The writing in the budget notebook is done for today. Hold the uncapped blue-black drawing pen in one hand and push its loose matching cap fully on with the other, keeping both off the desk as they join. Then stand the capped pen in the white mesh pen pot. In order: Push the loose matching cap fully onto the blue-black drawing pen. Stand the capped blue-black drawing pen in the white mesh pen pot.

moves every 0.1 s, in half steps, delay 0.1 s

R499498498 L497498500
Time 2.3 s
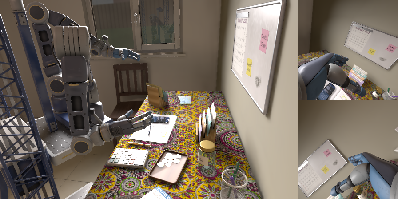C522 R488576405568483572570483430081t513490603i518589604m503590605r489590602e443512400 L474545514557534426422496438081t513510603i518411604m503411605r489410602e364482513

Rm500499500
Ri498500500m500484499r500491501
R498500501i496500500m500463488r500464495
Ri496500500m501452468r502446473
Ri497500500m502463463r502455456
Rm502483472r502478459
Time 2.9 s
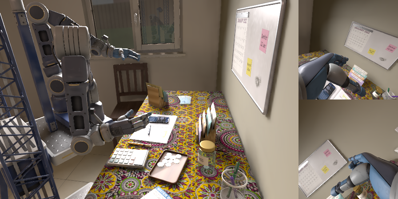C522 R488577405568483571570483430069t513490603i514589604m504554594r489555597e443512400 L474544514557534426422496438081t513510603i518411604m503411605r489410602e364482513

Rr501496477
Rm500498494
Rm500499495r500500497
Lm500501500
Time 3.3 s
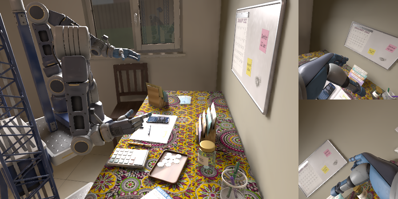C522 R488577405568483571570483430061t513489603i513589604m505537566r492533557e443512400 L474544514557534426422496438081t513510603i518411604m503411605r489410602e364482513

Li498500500m500516499r500509501
Li496500500m500537488r500536496
Li496500500m501548468r502554473
Li497500500m502537463r502546457
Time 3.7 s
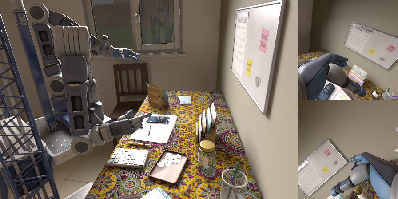C522 R488577405568483571570483430060t513489603i513589604m505536562r491533555e443512400 L474544514557534426422496438079t513510603i516411604m503427604r489422603e364482513

Lm502517472r502523461
hold
Lm500502494
Lm500500496r500500496
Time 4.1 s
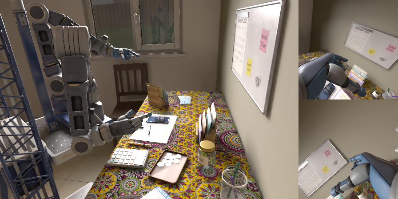C522 R488577405568483571570483430060t513489603i513589604m505536562r491533555e443512400 L474544514557534426422496438061t513511603i513411604m505463567r491467560e364482513

R499492498 L499494498r500499496
R499480498e498480501 L499480498e500482500
R497464500e500464500 L497462500m500500499e500464500
R497452500e500454503 L497452500e497456500
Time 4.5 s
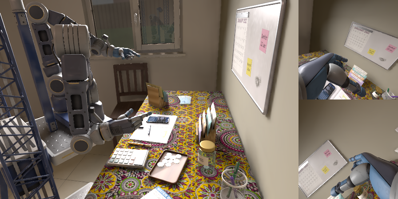C522 R488575405568483571570483430060t513489603i513589604m505536562r491533555e443510400 L474543514557534426422496438061t513511603i513411604m505463563r491466556e364481513

R497450500e499454506 L497452500e496460501
R499452498e498454504 L500452500e497460500
R499462498e500462497 L500460500e503458500
R498476501e503478488 L497478500e513462500
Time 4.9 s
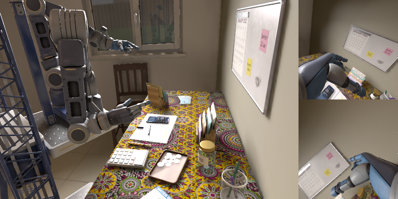C522 R488564405568483571570483430060t513489603i513589604m505536562r491533555e443500401 L474532514557534426422496438061t513511603i513411604m505463562r491466555e363472513

R498492501
hold
L500498500
hold
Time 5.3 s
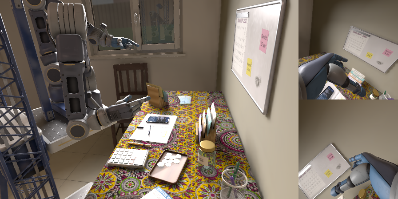C522 R488562405568483572570483430060t513489603i513589604m505536562r491533555e443498400 L474530514557534426422496438061t513511603i513411604m505463562r491466555e365467513

hold
R505506503506500508500t500508501i499492501 L490498520500494500500t500492501i499508501
R515516509512498516500t500512497i500489497 L482498545500486500500t500488497i500511497
R521524514517496522500t500512495i500487493 L475498568500480500500t500488495i500513493
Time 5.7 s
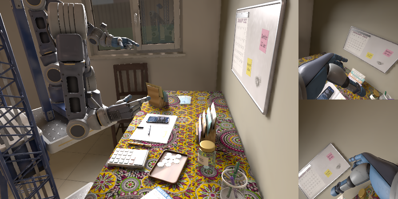C522 R488562405568483571570486430058t513491604i513587604m505536562r491533555e444497400 L474530516558534427423496437059t513509604i513413604m505463562r491466555e364467513

R526530517519496528500t500512488i500488486 L472498581500476500500t500488488i500512486
R530532522521496530500t500511488i500490489 L468500589500474500500t500489488i500510489
R533534523522496531500t501511492i501490494 L467500591500472500500t501489492i501510494
R537536524519496534500t501511496i501490499 L465498591500472500500t501489496i501510499
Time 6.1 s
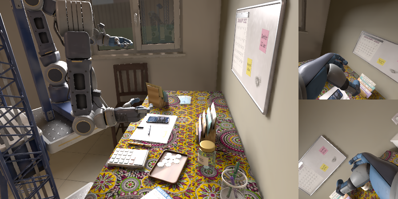C522 R494569409569486571572510432032t513508595i513569593m505536562r491533555e448496403 L469530533570534437434496425033t513492595i513431593m505463562r491466555e360468512

R541536526516496533500i501495500 L461498589500472500500i501505500
R543538530516496533500t500504500i500495500 L460498585500472500500t500496500i500505500
R543538532516494536500t500501500i500497500 L462498581500472500500t500499500i500503500
R540536538513496536500 L465498573502474499500
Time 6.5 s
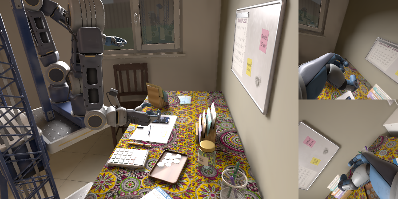C522 R503577415569494572569536437018t514518591i514561592m505536562r491533555e455494409 L461530553581534453451496413019t514482591i514439592m505463562r491466555e358468512

R536536540511496537500t500501500 L470498562500478500500t500499500
R536536546508496537500t500500499i500498499 L474500551500482500500t500500499i500502499
R534534547506498536500t500504498i501495498m500500499r500500499 L478498543500486500500t500496498i501505498m500500498r500500499
R529534551502500539500t500501499i500498499m500501500r500501500 L483498534500488500500t500499499i500502499m500501500r501500500
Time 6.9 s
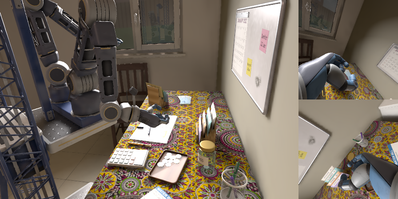C522 R512586424567506574558559444016t514518591i514558592m505536562r491533555e462491418 L455530568588534468467496406017t514482591i514442592m505463562r491466555e358468511

R526534556501498540500t500504499i500497499m500500499r500501499 L487498525500492500500t500496499i500503499m500500499r500500499
R521534560498498540500t500500501i499503501m500500501r500500501e513482553 L491498515t500500501i499497501m500500501r500500501
R517532560494500538500m500500501 L495498504500498500500
R508532562491500537500
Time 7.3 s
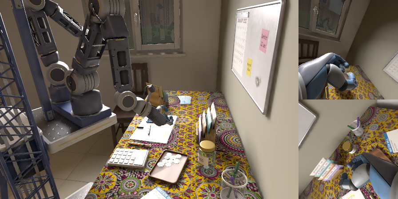C522 R518594436562524575539574445012t514521590i515555591m505536561r491534555e466487430 L453530574590534473472496404012t514479590i515445591m505464561r492466555e360468512

R500530566490500536500
R496530566488500537500
R495530568487500535500 L499498498
R483530569484502535500
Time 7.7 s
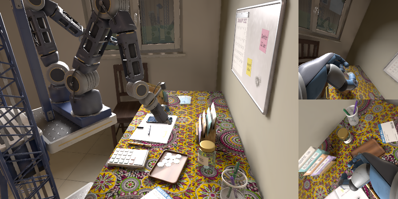C522 R519602450552545572517577439014t514520590i514558591m505537562r491534556e469484442 L453530574590534473473496404014t514480590i514442591m505463562r491466556e359468511

R471530571480502533500
R464530571479500532500
R464532571479500532500
R456532567478502530500
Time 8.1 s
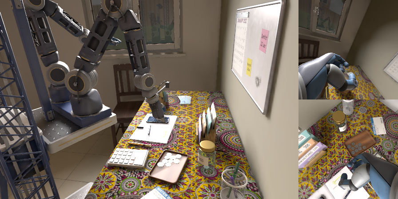C522 R513610466539566564498570429014t514520590i514558591m505537562r491534556e472483459 L453530574590534473473496404014t514480590i514442591m505463562r491466556e359468511

R446530565477502526500
R438532564474502523500
R432534566472502522500e493526615
R422536563470502521500e490530607
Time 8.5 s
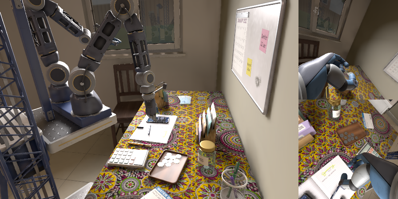C522 R502618479525582551484555418014t514520590i514558591m505537562r491534556e473486482 L453530574590534473473496404014t514480590i514442591m505463562r491466556e359468511

R416538558470504516500e484536604
R416540555467504510500e475544611
R423542555465504504500e469554613
R436542555465504494500e461562612
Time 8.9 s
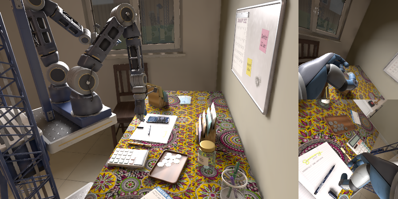C522 R485626492515594529476532408014t514520590i514558591m505537562r491534556e469494505 L453530574590534473473496404014t514480590i514442591m505463562r491466556e359468511

R449542555466504489500e462566601
R467540551471502485500e462564585
R480534546476502483500
R486530541482502484500
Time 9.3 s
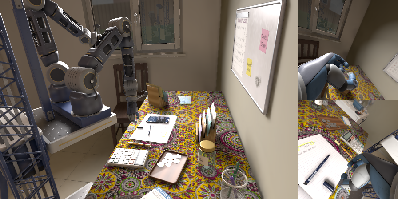C522 R474636503522597505475510404014t514520590i514558591m505537562r491534556e461508527 L453530574590534473473496404014t514480590i514442591m505463562r491466556e359468511

R491526537485500487500e481548540
R493524533489500489500e495540526
R495520526495500494500e498532517
R497512515
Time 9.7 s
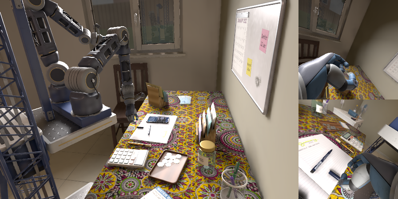C522 R472642511532594493475501403014t514520590i514558591m505537562r491534556e456518537 L453530574590534473473496404014t514480590i514442591m505463562r491466556e359468511

R498504507500500500500
hold
hold
hold
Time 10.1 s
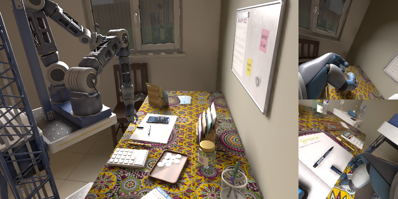C522 R472644513533594492475500403014t514520590i514558591m505537562r491534556e456520538 L453530574590534473473496404014t514480590i514442591m505463562r491466556e359468511

hold
hold
R500498497 L498498497
L499496496
hold
R499498498 L498498497
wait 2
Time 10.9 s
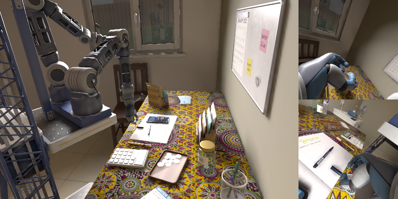C522 R472644513533594492475500403014t514520590i514558591m505537562r491534556e456520538 L452529573590534473473496404014t514480590i514442591m505463562r491466556e359468511

R502512496 L499498498
R507532492500498500500
R509540493
R508536494
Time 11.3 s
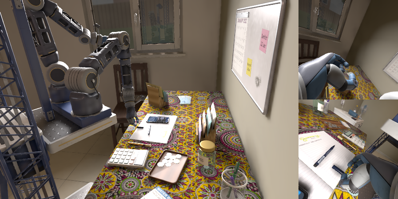C522 R473648512533594492476500403014t514520590i514558591m505537562r491534556e457523539 L452529573590534473473496404014t514480590i514442591m505463562r491466556e359468511

R507528492500498500500
R506522495
R503514498
hold
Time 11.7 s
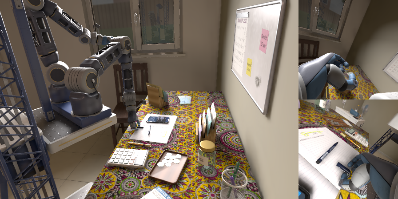C522 R475654511533594492477500403014t514521590i514558591m505537562r491534556e458530541 L452529573590534473473496404014t514480590i514442591m505463562r491466556e359468511

Rt500500501
Ri500500501
Rt500502501i500498501
R500504497t500504501i500496501
R500502497
Ri500496501
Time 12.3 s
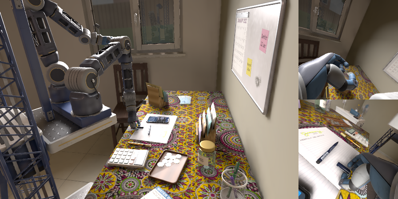C522 R475654511533594492477500403012t514522590i514556591m505537562r491534556e458530541 L452530574590534473473496404014t514480590i514442591m505463562r491466556e359468511

R499502498t500503500i500495500
hold
Rt500498500i501495500
Ri501496500
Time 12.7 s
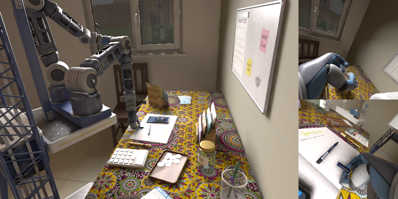C522 R475654511533594492477500403007t515525590i515551591m505537562r491534556e458530541 L452529573590534473473496404014t514480590i514442591m505463562r491466556e359468511

Ri500496501
R499500498i500496501
Ri500496501
Ri501495500
Rt500501500i500499499
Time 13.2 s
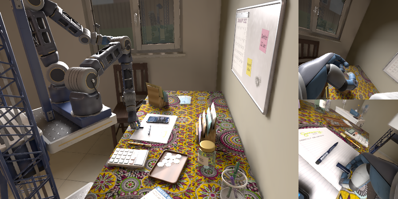C522 R475654511533594492477500403007t515522590i516546592m505537562r491534556e458530541 L452529573590534473473496404014t514480590i514442591m505463562r491466556e359468511

Rt500504499i500498498m500500499r500500498
Rt500507498i501496497m500500497
R500488497r500500497 L505512494504504502500
R501472494501498502500t500505499i501494497m500500497 L515530486508510504500
